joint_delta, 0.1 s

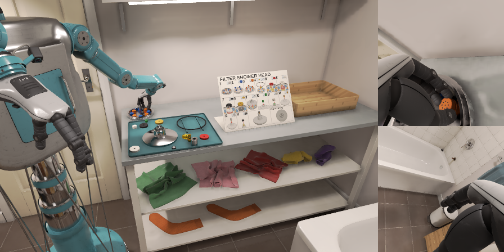R joints 66 32 -34 107 43 -109 39, 524 -218 1228, 0 0 -100, 100 0 0, 96, tips 15 -12 123, 21 106 124, 4 106 125. L joints -1 39 80 36 -27 -83 107, -59 721 822, -1 1 -100, 100 6 -1, 14, tips 15 -32 124, 25 -61 125, 6 -62 124. Torso joints 431. Base. Camera 898 -427 1465, -43 77 -47, 88 48 -3

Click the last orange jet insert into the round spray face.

R501499500500500499501500 L498496505509506496492486t500480493i498509497m500508497 B500500500
